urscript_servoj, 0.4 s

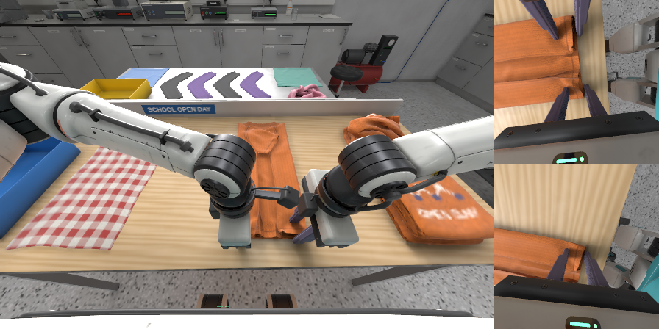R joints 111 44 -114 140 -91 66 4, 295 -123 16, 6 12 -99, -100 0 -6, 39. L joints 96 17 -97 125 88 -80 19, 293 10 16, 6 -6 -100, -100 -1 -6, 39. Torso joints 259. Base. Head 0 49. Camera 148 0 426, 66 0 -75, 0 -100 0
servoj([1.9333, 0.7612, -1.9890, 2.4458, -1.5964, 1.1509, 0.0742]) # right
rq_move(178) # right
servoj([1.6792, 0.3006, -1.6972, 2.1902, 1.5300, -1.3983, 0.3276]) # left
rq_move(178) # left
set_torso([0.259])
set_base([0.000, 0.000, 0.0000])
set_head([-0.0014, 0.8511])

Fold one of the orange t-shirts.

servoj([1.9210, 0.7585, -1.9965, 2.4460, -1.6150, 1.1460, 0.0809]) # right
servoj([1.6717, 0.2992, -1.7065, 2.1911, 1.5125, -1.3935, 0.3326]) # left
set_torso([0.258])
set_head([0.0006, 0.8508])
